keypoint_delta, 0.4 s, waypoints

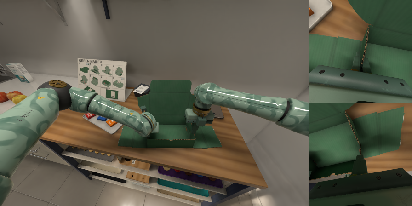R 193 425 310, -1 100 -7, 100 1 -3, 0. L -34 484 363, 2 85 52, 100 1 -5, 3. Base. Head 11 39. Camera 504, 0 63 78, 100 0 0

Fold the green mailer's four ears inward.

R501501506496501508505501507 L501507501504500498495500499 B500500500 E499500
